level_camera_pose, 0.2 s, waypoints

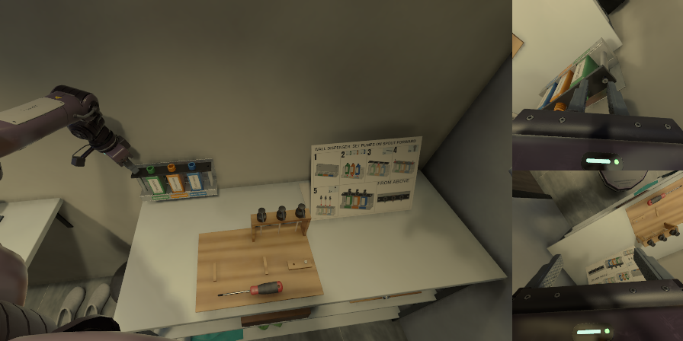R 389 212 180, 0 100 0, -96 0 28, 110. L -424 575 546, 13 98 16, -79 0 61, 28. Base. Head 16 47. Camera 810, 0 73 68, 100 0 0
R597553295500600500404500528110 L394644387513598516421500561028 B500500500 E500500

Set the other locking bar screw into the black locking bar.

L403642380513598517421500561028
